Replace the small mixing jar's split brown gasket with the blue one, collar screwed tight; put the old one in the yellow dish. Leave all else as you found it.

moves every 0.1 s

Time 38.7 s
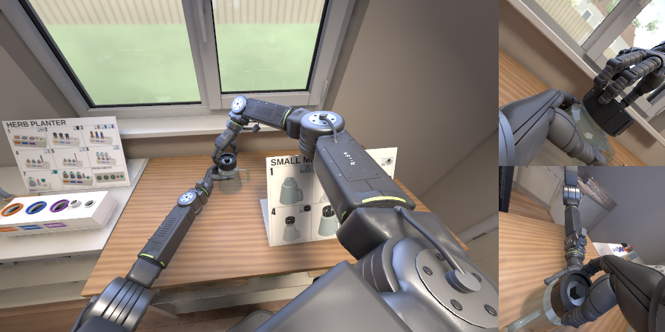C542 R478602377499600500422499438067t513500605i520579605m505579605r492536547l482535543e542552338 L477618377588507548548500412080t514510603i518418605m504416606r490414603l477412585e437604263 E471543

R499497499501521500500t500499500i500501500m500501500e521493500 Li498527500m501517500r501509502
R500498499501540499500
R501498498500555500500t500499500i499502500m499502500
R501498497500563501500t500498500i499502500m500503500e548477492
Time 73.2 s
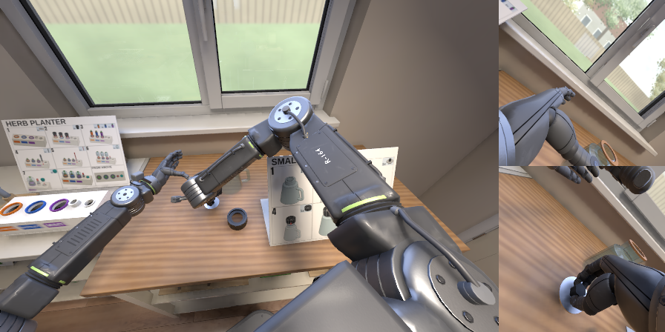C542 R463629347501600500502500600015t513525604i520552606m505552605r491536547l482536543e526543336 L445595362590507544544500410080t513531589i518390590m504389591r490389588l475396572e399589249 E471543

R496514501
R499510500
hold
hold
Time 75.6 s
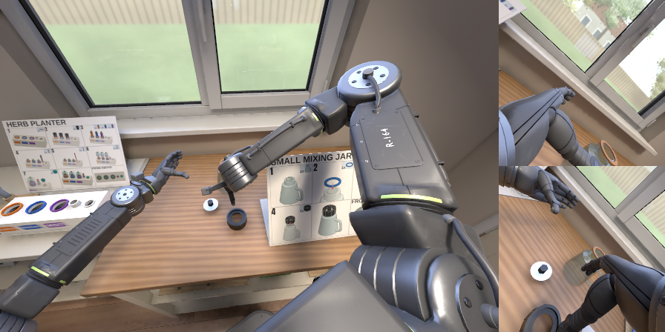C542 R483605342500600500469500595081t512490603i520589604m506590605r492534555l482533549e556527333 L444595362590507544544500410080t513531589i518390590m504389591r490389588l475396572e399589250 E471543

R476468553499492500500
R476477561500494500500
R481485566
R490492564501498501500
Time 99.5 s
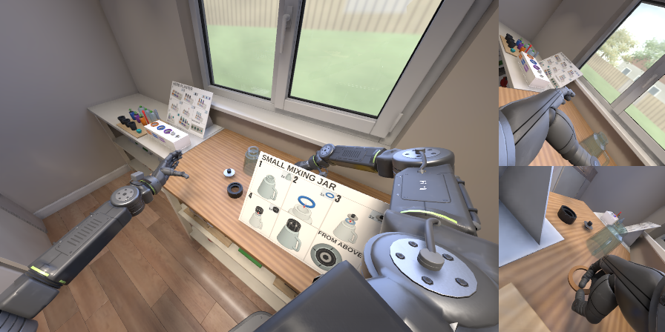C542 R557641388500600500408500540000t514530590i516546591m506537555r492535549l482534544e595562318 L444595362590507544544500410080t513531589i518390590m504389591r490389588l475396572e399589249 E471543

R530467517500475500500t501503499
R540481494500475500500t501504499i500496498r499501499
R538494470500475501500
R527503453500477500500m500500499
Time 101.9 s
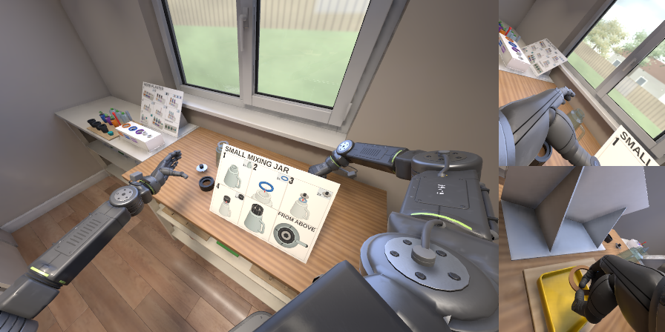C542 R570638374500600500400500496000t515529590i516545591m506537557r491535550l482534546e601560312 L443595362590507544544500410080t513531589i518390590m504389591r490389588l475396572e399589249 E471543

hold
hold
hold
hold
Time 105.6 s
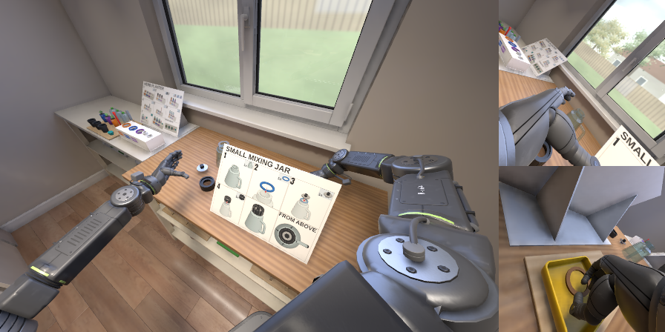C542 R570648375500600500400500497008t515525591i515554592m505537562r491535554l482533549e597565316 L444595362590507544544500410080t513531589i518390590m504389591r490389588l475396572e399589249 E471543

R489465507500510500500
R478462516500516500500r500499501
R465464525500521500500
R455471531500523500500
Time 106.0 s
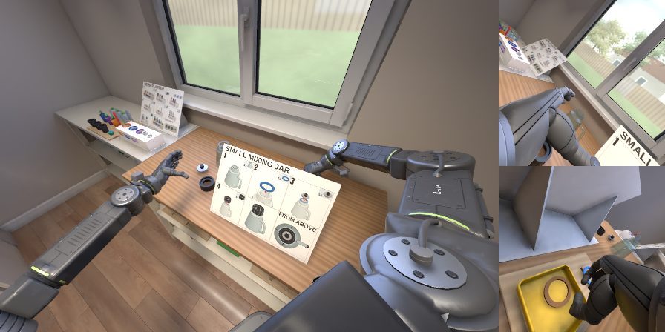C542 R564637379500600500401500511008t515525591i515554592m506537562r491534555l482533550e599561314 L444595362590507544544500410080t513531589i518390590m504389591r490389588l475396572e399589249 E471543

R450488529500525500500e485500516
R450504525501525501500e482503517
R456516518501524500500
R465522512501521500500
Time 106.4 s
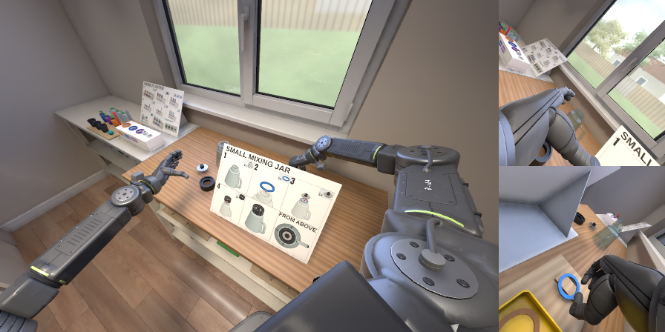C542 R549636388501600499407501538008t515525591i515554592m506537562r491534555l482533550e595561318 L444595362590507544544500410080t513531589i518390590m504389591r490389588l475396572e399589249 E471543

R476521507501516500500
R487519503501511500500
R494513500
hold
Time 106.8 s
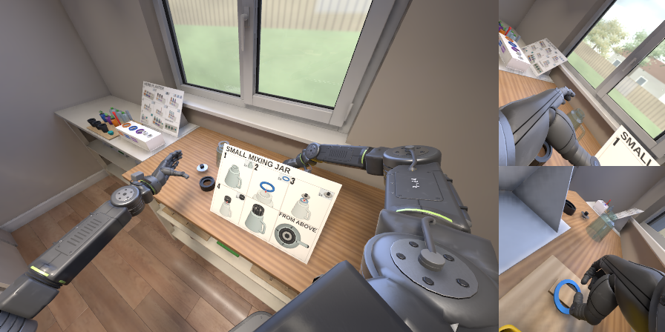C542 R543642390500600500414501551008t515525591i515554592m506537562r491534555l482533550e591563321 L444595362590507544544500410080t513531589i518390590m504389591r490389588l475396572e399589249 E471543

hold
hold
hold
hold
Rt500498503i500503505m499500504
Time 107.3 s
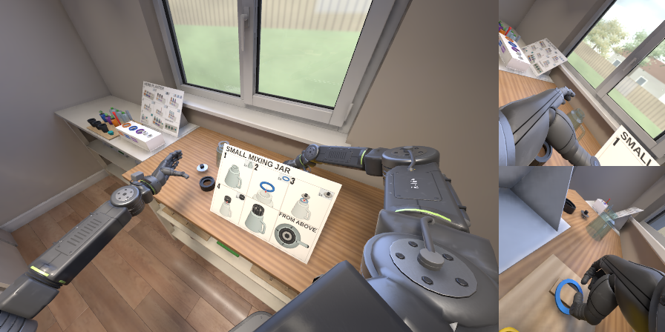C542 R543643390500600500414500551009t515524591i515554592m505537562r491534555l482533550e591563321 L444595362590507544544500410080t513531589i518390590m504389591r490389588l475396572e399589249 E471543

Rt500489511i498514512m499502517
Rt500476514i502526513m498519536
Rt499472509i504526507m499546537
Rt498477501i506519500m501545523
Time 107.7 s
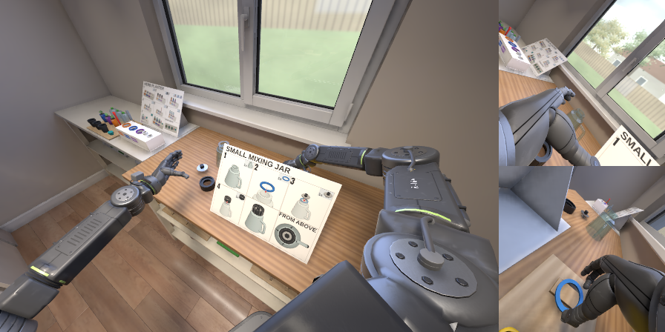C542 R543643390500600500414500551064t514499605i517583606m503566604r491534555l482533550e591563321 L444595362590507544544500410080t513531589i518390590m504389591r490389588l475396572e399589249 E471543

Rt498487498m502533506
Rt499494499m502515500
hold
hold
Rm500501500
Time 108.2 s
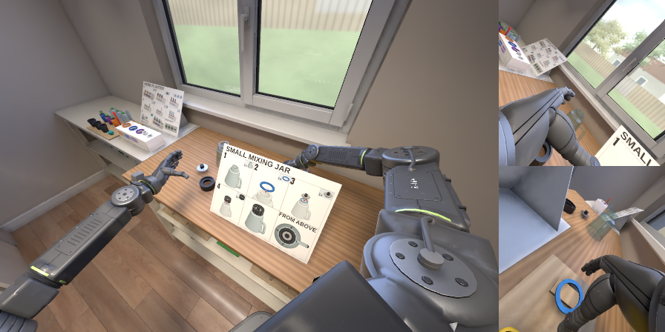C542 R543643390500600500414500551081t513490603i519589604m506590605r491534555l482533550e591563321 L444595362590507544544500410080t513531589i518390590m504389591r490389588l475396572e399589249 E471543

hold
R499500499t500504501i500492501m500495500
R499505499t500509501i500486501m500490500
R499510499t500511501i500486501m500488500
R500513498t500512500i501495500m500488500
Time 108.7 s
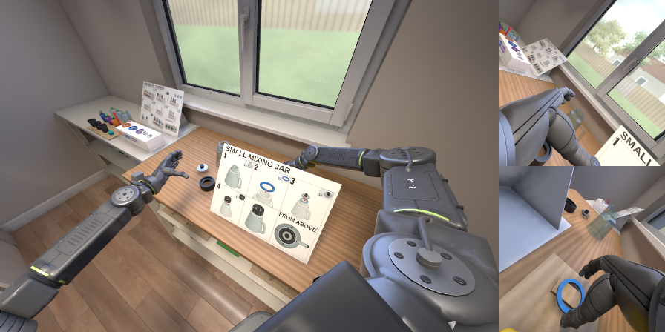C542 R543645390500600500414500551064t513500605i519574605m506579605r491534555l482533550e590564321 L444595362590507544544500410080t513531589i518390590m504389591r490389588l475396572e399589249 E471543

R500513498t500505500i501497500m500495500
R500511498t500505500i500498500m500496500
R499507499t500504500i500497500
Rt500501500i500499500m500499500
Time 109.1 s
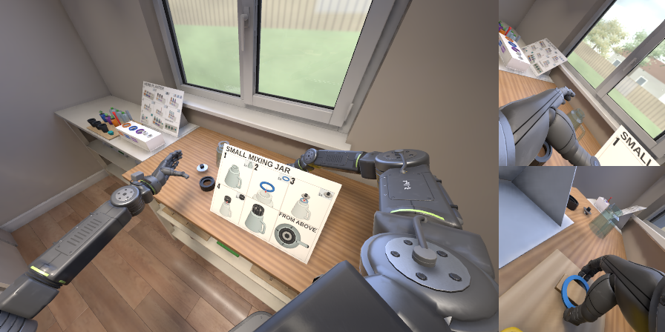C542 R543649390500600500414501551055t513505605i520572605m506573605r491534555l482533550e589566322 L444595362590507544544500410080t513531589i518390590m504389591r490389588l475396572e399589249 E471543

R500501499501500501500t500503500i500499500m500499500
Rt500504500i500498500m500498500r500500498l500500498
Rt500505500
R500499498500500500500i500497500m500497500r500500497
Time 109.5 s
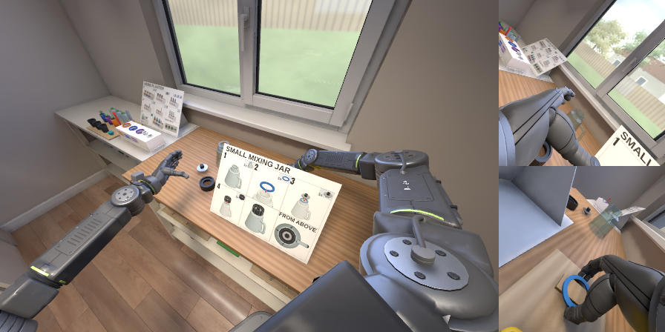C542 R543649390500600500414499551052t513507604i520571605m506572605r491534553l482533548e589567322 L444595362590507544544500410080t513531589i518390590m504389591r490389588l475396572e399589249 E471543

Rl501501498
Rr500501499
Ri500498500
Rt500501500l500500501
R500496499r500500501
R500488499
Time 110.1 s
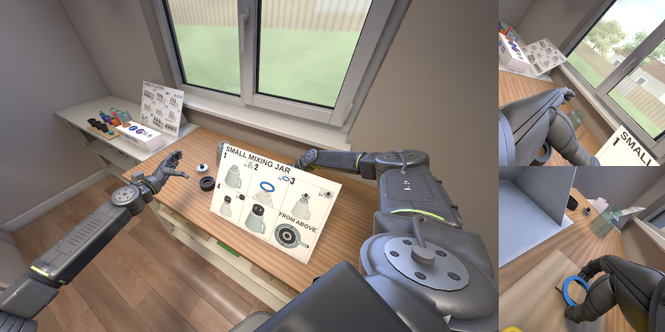C542 R543649390500600500414500551049t513508604i520570605m506571605r492534553l482534548e589567321 L444595362590507544544500410080t513531589i518390590m504389591r490389588l475396572e399589249 E471543

R498477500r500500501l500499501
R493464502r500500501
R486454505
R476446510500501500500e496480507
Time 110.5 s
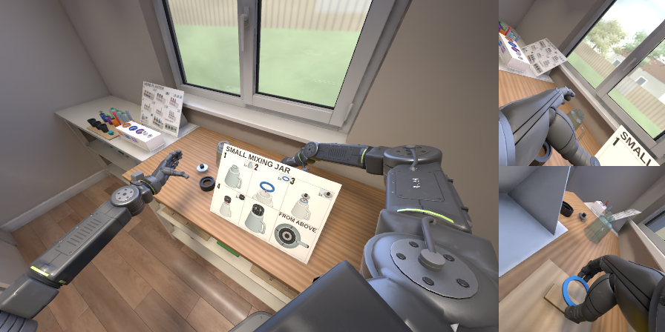C542 R541638391500600500414500551049t513508604i520570605m506571605r492534554l482533548e591563321 L444595362590507544544500410080t513531589i518390590m504389591r490389588l475396572e399589249 E471543

R468445513e490479510
R465448513r500500501l501500501
R467455510
R475465507
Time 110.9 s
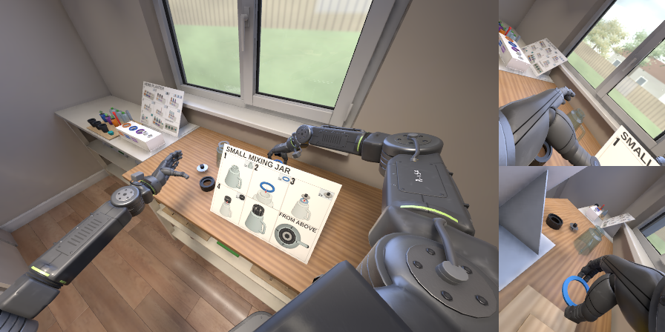C542 R530622395500600500415500552049t513508604i520570605m506571605r492534555l482533549e589557324 L444595362590507544544500410080t513531589i518390590m504389591r490389588l475396572e399589249 E471543

R483475504
R491485502
hold
hold
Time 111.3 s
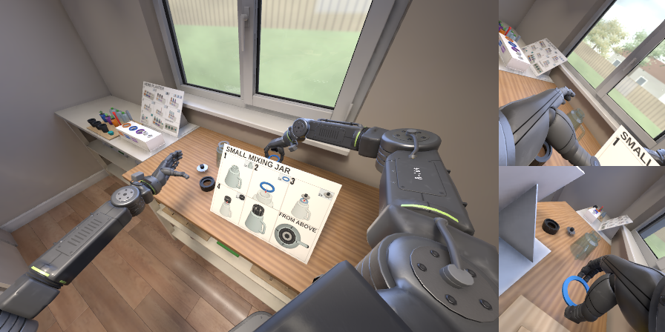C542 R527618397500600500415500552049t513508604i520570605m506571605r492534555l483533549e587555325 L444595362590507544544500410080t513531589i518390590m504389591r490389588l475396572e399589249 E471543

hold
hold
B501501499
B504504496
B509510490
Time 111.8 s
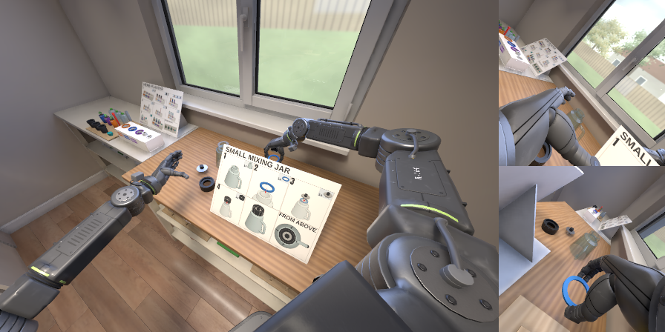C542 R527618397499600500415499552049t513508604i520570605m506571605r492534555l483533549e586555326 L444595362590507544544500410080t513531589i518390590m504389591r490389588l475396572e399589249 E471543

B515516484
B520522479
B525527474
B530532468
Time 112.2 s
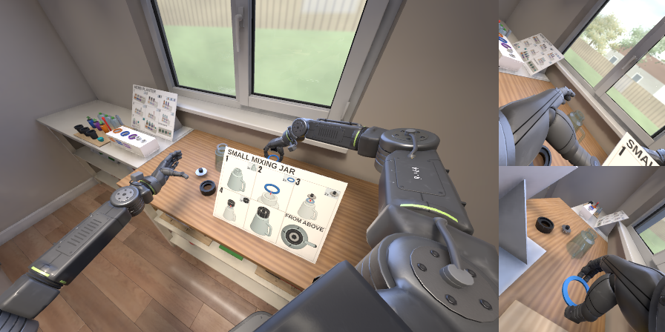C542 R527618397500600500415500552049t513508604i520570605m506571605r492534555l483533549e587555326 L444595362590507544544500410080t513531589i518390590m504389591r490389588l475396572e401590248 E471543

B535537463
B539541459
B543544456
B546546453
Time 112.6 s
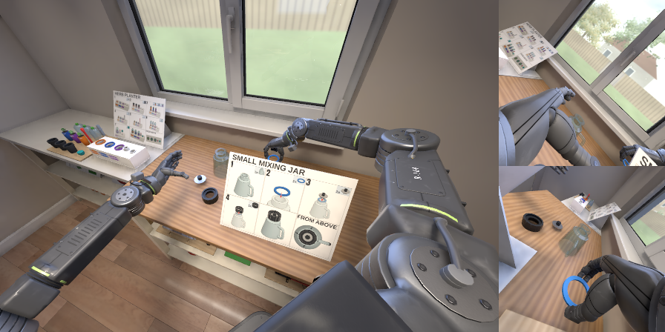C542 R527618397500600500415500552049t513508604i520570605m506571605r492534555l483533549e588555326 L444595362590507544544500410080t513531589i518390590m504389591r490389588l475396572e402590247 E471543

B548548451
B549550449
B550551448
B550551448
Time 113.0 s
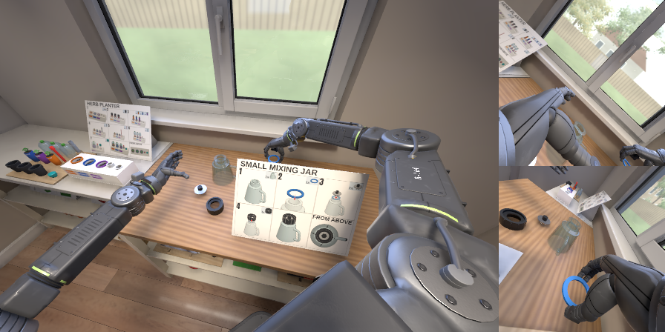C542 R527618397500600500415500552049t513508604i520570605m506571605r492534555l483533549e588555326 L444595362590507544544500410080t513531589i518390590m504389591r490389588l475396572e402589247 E471543

B550551448
B549550449
B547548451
B545546454
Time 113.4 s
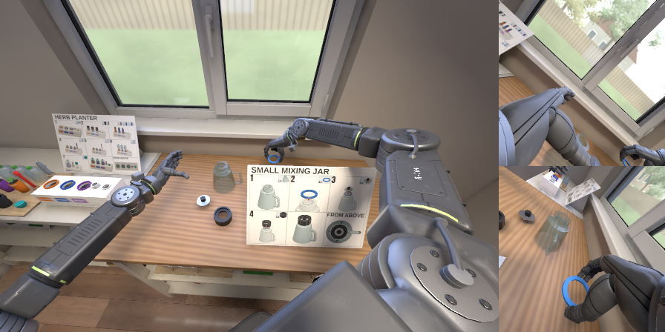C542 R527618397500600500415500552049t513508604i520570605m506571605r492534555l483533549e589555326 L445595362590507544544500410080t513531589i518390590m504389591r490389588l475396572e402589247 E471543

B542543457
B538539461
B533535465
B529531469
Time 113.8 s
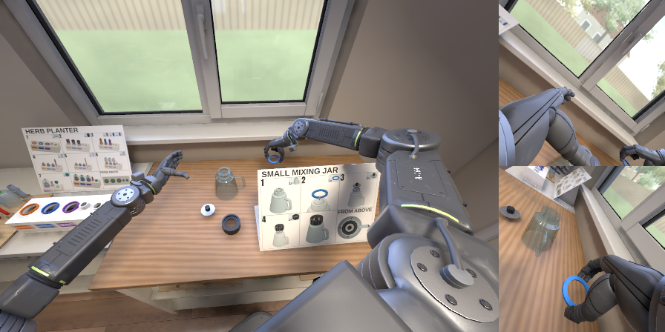C542 R528618396500600500415500552049t513508604i520570605m506571605r492534555l483533549e588555325 L445595362590507544544500410080t513531589i518390590m504389591r490389588l475396572e401589247 E471543

B524526474
B519520480
B514514486
B508509491
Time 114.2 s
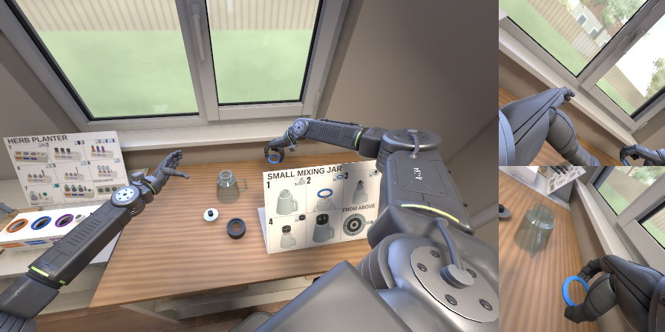C542 R528618396500600500415500552049t513508604i520570605m506571605r492534555l483533549e588555325 L445595362590507544544500410080t513531589i518390590m504389591r490389588l475396572e400589249 E471543

hold
hold
hold
hold
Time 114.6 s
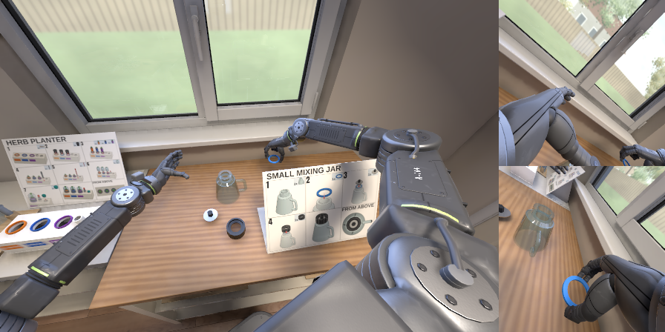C542 R527617397499600500415499552049t513508604i520570605m506571605r492534555l483533549e586555325 L444595362590507544544500410080t513531589i518390590m504389591r490389588l475396572e398589249 E471543

hold
hold
hold
hold
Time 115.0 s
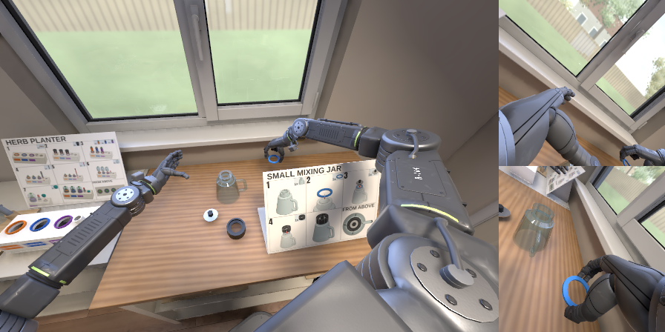C542 R527618397500600500415500552049t513508604i520570605m506571605r492534555l483533549e587555325 L444595362590507544544500410080t513531589i518390590m504389591r490389588l475396572e399589249 E471543

hold
hold
hold
R490497494500503500500
R479495489500507500500
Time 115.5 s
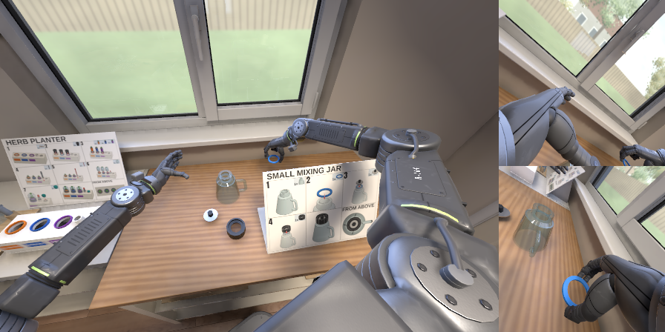C542 R527618396500600500415500553049t513508604i520570605m506571605r492534555l483533549e587555325 L444595362590507544544500410080t513531589i518390590m504389591r490389588l475396572e399589249 E471543

R464490482500513500500
R452486477500517500500
R443482474501519500500
R438482472501520500500
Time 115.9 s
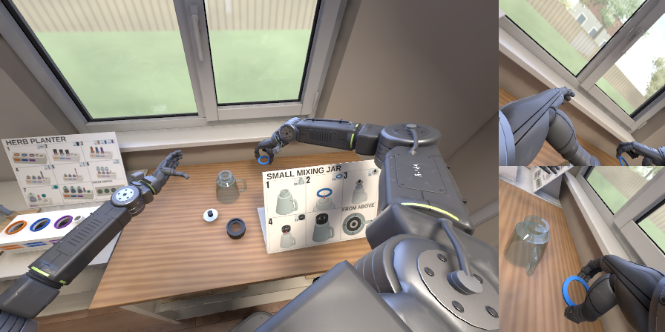C542 R513614390500600500424500566049t513508604i520570605m506571605r492534555l483533549e585552327 L444595362590507544544500410080t513531589i518390590m504389591r490389588l475396572e399589249 E471543

R436484472500520500500e468486517
R435487472500520501500
R434491472500520501500
R435496472501519500500
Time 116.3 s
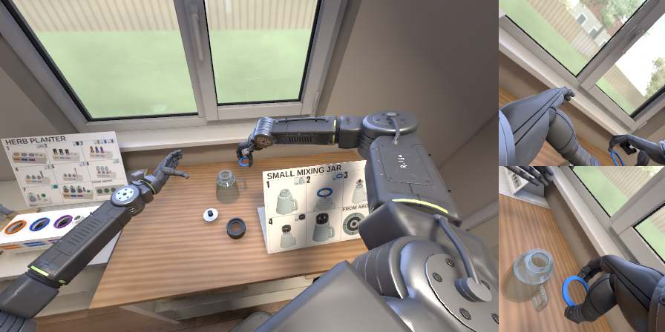C542 R493610382500600500440501580049t513508604i520570605m506571605r492534555l483533549e574548332 L444595362590507544544500410080t513531589i518390590m504389591r490389588l475396572e399589249 E471543

R441504475501518500500
R450511478501516500500
R466516485500512501500
R481518491500507501500
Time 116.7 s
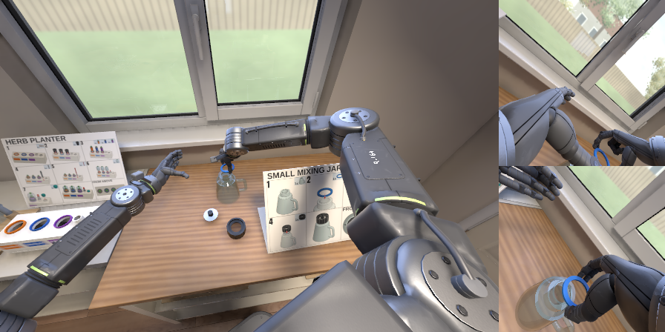C542 R476612375501600500456500590049t513508604i520570605m506571605r492534555l483533549e559549337 L445595362590507544544500410080t513531589i518390590m504389591r490389588l475396572e399589249 E471543

R493513496
hold
R500502498
hold
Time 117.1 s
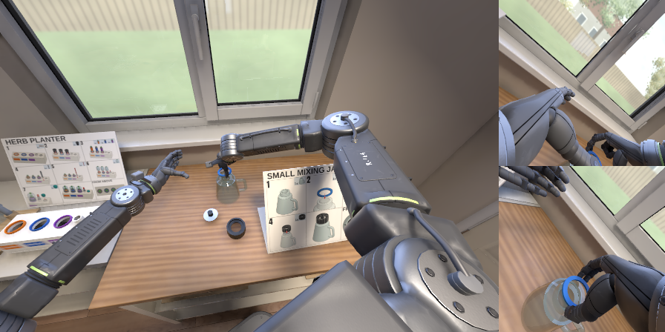C542 R474616374500600500459500591049t513508604i520570605m506571605r492534555l483533549e556551337 L444595362590507544544500410080t513531589i518390590m504389591r490389588l475396572e399589249 E471543

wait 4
R501500499
hold
R501500499
hold
hold
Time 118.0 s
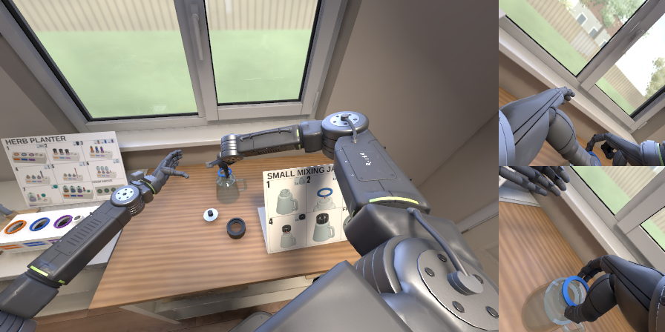C542 R474616374500600500458500591049t513508604i520570605m506571605r492534555l483533549e556551337 L444595362590507544544500410080t513531589i518390590m504389591r490389588l475396572e399589249 E471543

R501503498
R502506498t501500500i500499500
R502507498t500499500i500501500m500501500e497499501
Rt500498500i500502500m500502500e498500500
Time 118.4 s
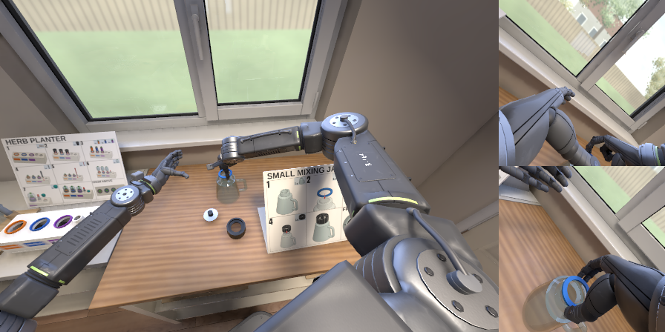C542 R475618374500600500459500591051t513507604i520570605m506571605r492534555l483533549e556552337 L444595362590507544544500410080t513531589i518390590m504389591r490389588l475396572e399589249 E471543

R501502499t500497500i500503500m500503500
Rt500497500i500504500m500504500
Rt500494500i500507500m500506500
R500500499m500505500
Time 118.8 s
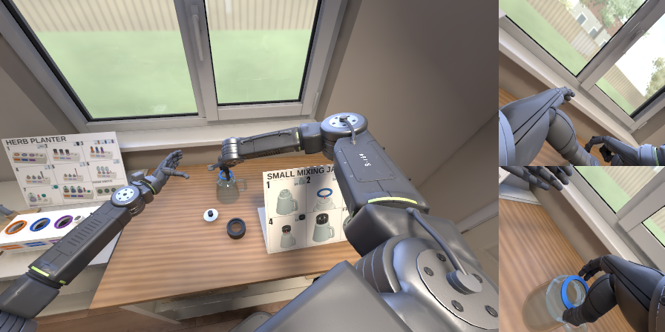C542 R475619374500600500458500591062t513502605i520576605m506577605r492534555l483533549e556552337 L444595362590507544544500410080t513531589i518390590m504389591r490389588l475396572e399589249 E471543

R499502500r500500501l500500501
R498504502
R498504503
R498502504
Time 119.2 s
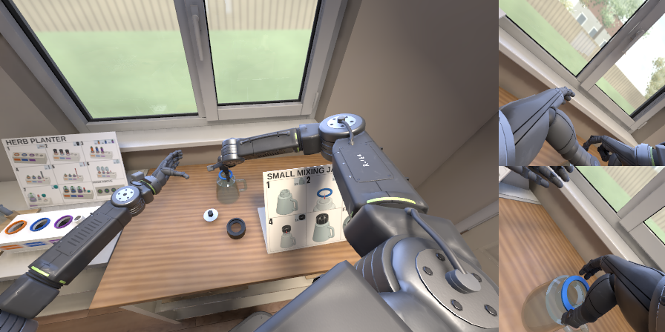C542 R475620375500600500458500591065t513500605i520578605m506578605r492534556l482533550e556553337 L444595362590507544544500410080t513531589i518390590m504389591r490389588l475396572e399589249 E471543

hold
hold
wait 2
Rt500498500i500502500m500502500
R500497499500501500500
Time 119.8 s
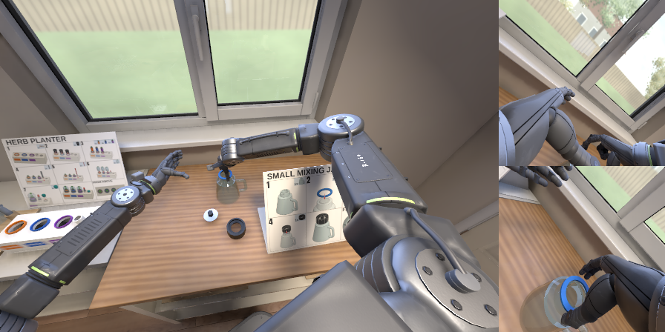C542 R474620375500600500459500591068t513499604i520579605m506579605r492534556l482533550e555553337 L444595362590507544544500410080t513531589i518390590m504389591r490389588l475396572e399589249 E471543

R500489498500502500500
R499480495500504500500
R498471483501508500500
R496467468500512499500e495482500
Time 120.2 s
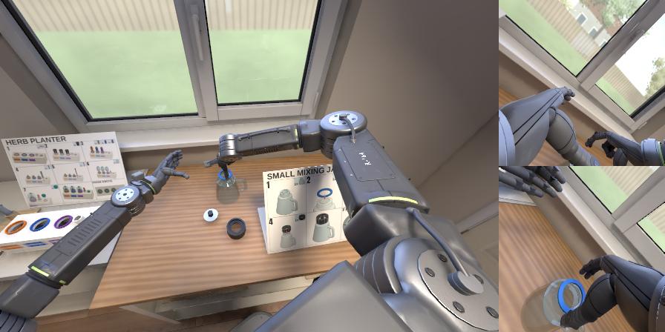C542 R474614373500600500464500593070t513498604i520580605m506580605r492534556l482533550e555551337 L444595362590507544544500410080t513531589i518390590m504389591r490389588l475396572e399589249 E471543

R495475451500514499500e489481501
R496487441500513499500e482474500
R496505437500511500500e473473500
R495521439500509500500e462475499
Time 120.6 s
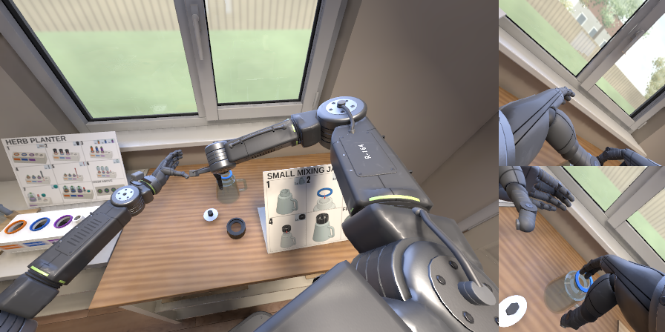C542 R472611355500600501477499597070t513498604i520580605m506580605r492534556l482533550e551543337 L444595362590507544544500410080t513531589i518390590m504389591r490389588l475396572e399589249 E471543

R489535449500510499500e449485499
R482544460500511499500e440498498
R475548477499515499500e434511495
R471549490500518499500e433517491
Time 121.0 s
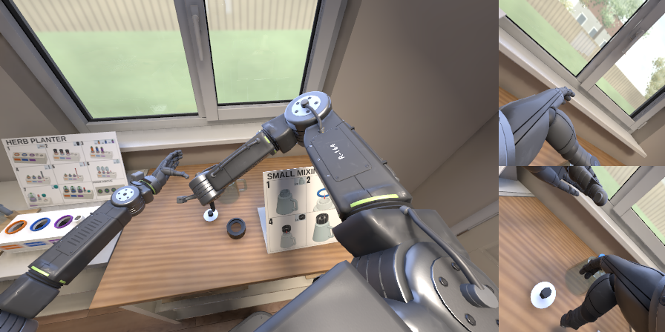C542 R466625344501600500490500600070t513498604i520580605m506580605r492534556l482533550e534541337 L444595362590507544544500410080t513531589i518390590m504389591r490389588l475396572e399589250 E471543

R475544499500519500500e444522490
R482538502501517500500e459525491
R490529502500513501500e473524493
R496522501
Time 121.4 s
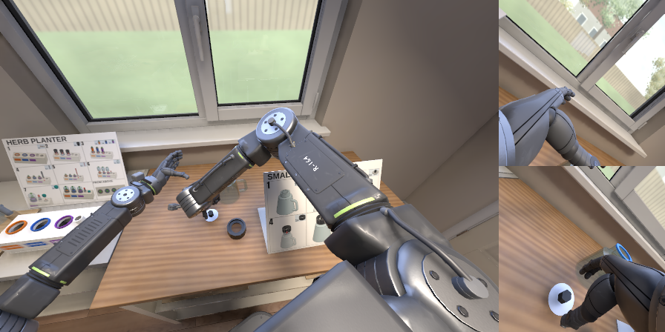C542 R461637344501600500509500600070t513498604i520580605m506580605r492534556l482533550e519549334 L445596362590507544544500410080t513531589i518390590m504389591r490389588l475396572e400589249 E471542

R500514500
R501507499501501500500
R501502499
hold
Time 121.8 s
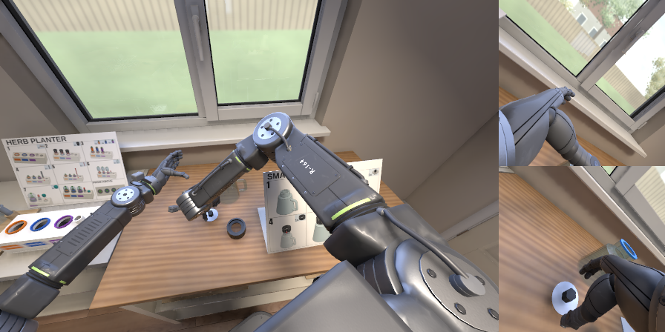C542 R460640344501600500510500599070t513498604i520580605m506580605r492534556l482533550e517551333 L445595362590507544544500410080t513531589i518390590m504389591r490389588l475396572e399589249 E471543

hold
R501505499t500503500i500498500m500497500
R501511498t500509500i500492500m500492500
R501516498t500512500i500488500m500488500
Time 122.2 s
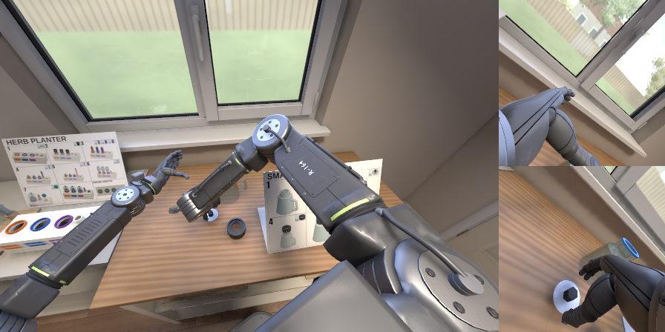C542 R460642344501600500510500599059t513504605i520575606m506575605r492534556l482533550e517552333 L444595362590507544544500410080t513531589i518390590m504389591r490389588l475396572e399589249 E471543

R500516498t499512500i500489500m500488500
R500514498t499511500i500489500m500488500
R500511499t500511500i500488500m500488500
R501506499500500501500t500510500i500487500m500488500
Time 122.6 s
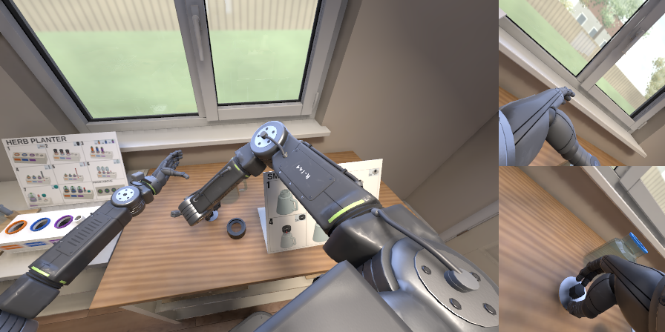C542 R460647344501600500510500599029t513518605i520560606m506559606r492534556l482533550e516556333 L445595362590507544544500410080t513531589i518390590m504389591r490389588l475396572e399589249 E471543

R501503499t500510500i500488500m500489500
R501500499499500501500t500510500i500494500m500494500
Rt500504500i500496500m500496500
Rt501505498i499496498m499496498r500500499l500500499
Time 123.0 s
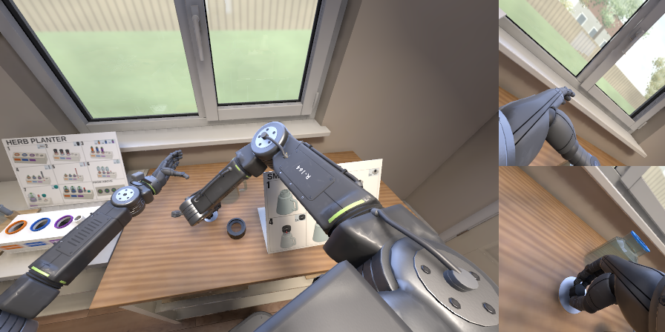C542 R460647344500600499510501599017t512523605i521553606m506553606r492534556l482533550e516557333 L444595362590507544544500410080t513531589i518390590m504389591r490389588l475396572e399589249 E471543

Rt501511496i498492497m499493496r500500497l500500498
Rt502517493i498491496m499491495
R501498500l501500498
R501489500501499500500t502518494i499491497m500492497r500500498l501501498
